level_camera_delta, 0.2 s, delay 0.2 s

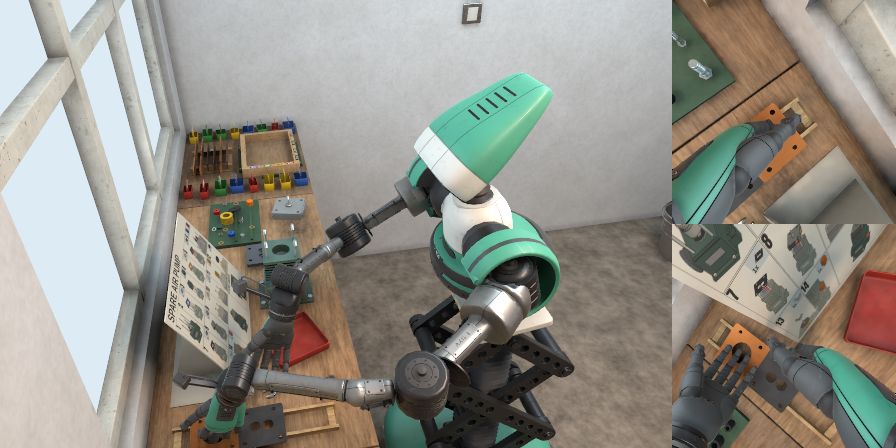R -191 938 807, -8 52 -85, -33 79 52, 10, tips 69 88 86, 29 109 120, 6 117 127, -19 110 121, -41 93 104. L -305 983 784, -35 53 77, 15 -78 61, 10, tips 69 -88 87, 29 -110 120, 5 -116 127, -18 -110 121, -41 -93 105. Base. Camera 1057, -2 56 83, 100 4 0

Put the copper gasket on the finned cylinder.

R500500500500500500499t501500501i500500500m500500500r500500501l500500500 L549500508500500500499t499501500i500500500m500500500r499500499l500500500 B500500500
